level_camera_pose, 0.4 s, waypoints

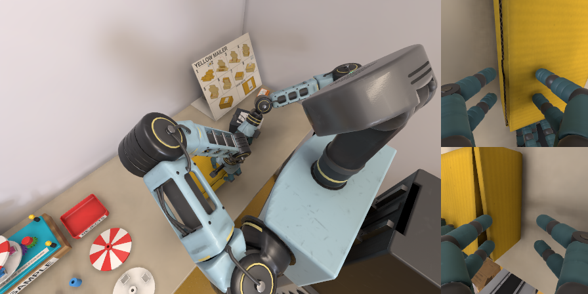R 91 750 547, -42 80 -42, 56 60 57, 52, tips 19 -34 131, 19 34 131, -19 34 131, -19 -34 131. L 33 721 425, -14 97 21, -69 -25 68, 46, tips 18 33 131, 19 -29 131, -19 -31 131, -19 32 131. Base. Camera 1595, 2 80 60, 100 -3 0
R523687387458580458556560557052t500500500i500500500m500500500r500500500 L508680356486597521431475568046t500500500i500500500m500500500r500500500 B500500500

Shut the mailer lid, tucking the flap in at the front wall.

R523687387459581459557559558049t500503500r500508500 L510685355494599514429486569044t501497500i500499500m500499500
